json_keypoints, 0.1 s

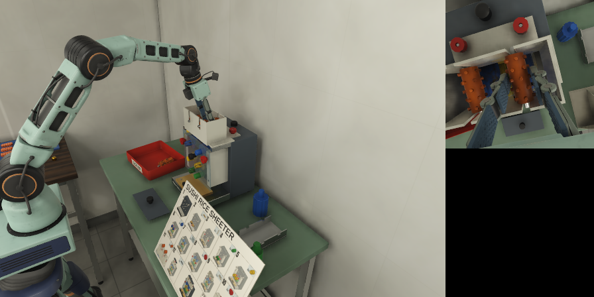R 674 118 379, 31 -1 -95, -1 -100 0, 37. Base. Camera 133 -830 841, 48 74 -48, 84 -54 0
{"arm": {"points": [636.3, 118.5, 493.0, 674.2, 146.3, 379.0, 673.5, 89.3, 379.1]}, "base": [0.0, 0.0, 0.000]}

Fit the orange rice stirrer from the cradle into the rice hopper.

{"arm": {"points": [636.1, 119.0, 483.6, 674.0, 128.7, 369.7, 673.7, 108.0, 369.7]}}
